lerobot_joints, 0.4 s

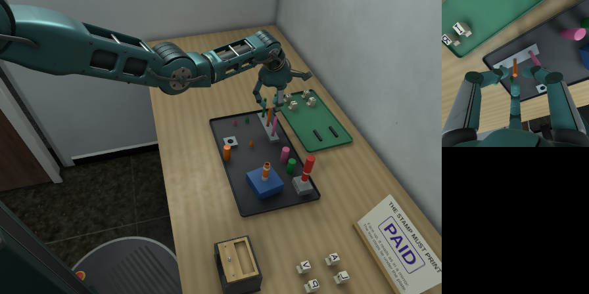R joints 10 49 41 10 -52 163, 684 -89 116, 0 -1 -100, -100 -6 0, 29, tips 0 -23 153, 19 11 153, -20 11 153. Torso joints 724. Base. Camera 52 -531 757, 45 49 -75, 73 -69 -1
{"j1.pos": 9.7, "j2.pos": 49.0, "j3.pos": 41.2, "j4.pos": 10.4, "j5.pos": -51.5, "j6.pos": 163.1, "grip.pos": 19, "thumb_x.pos": 0.0, "thumb_y.pos": -22.8, "thumb_z.pos": 152.5, "index_x.pos": 19.5, "index_y.pos": 11.3, "index_z.pos": 152.7, "middle_x.pos": -19.7, "middle_y.pos": 11.4, "middle_z.pos": 152.6, "t1.pos": 724.0, "forward.pos": 0.0, "left.pos": 0.0, "turn_left.pos": 0.0}

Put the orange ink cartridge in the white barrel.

{"j1.pos": 9.7, "j2.pos": 49.6, "j3.pos": 37.1, "j4.pos": 10.9, "j5.pos": -48.0, "j6.pos": 162.2, "grip.pos": 19, "thumb_x.pos": 0.0, "thumb_y.pos": -23.1, "thumb_z.pos": 152.6, "index_x.pos": 19.4, "index_y.pos": 11.2, "index_z.pos": 152.8, "middle_x.pos": -19.5, "middle_y.pos": 11.5, "middle_z.pos": 152.6, "t1.pos": 724.0, "forward.pos": -0.2, "left.pos": 0.0, "turn_left.pos": 0.0}
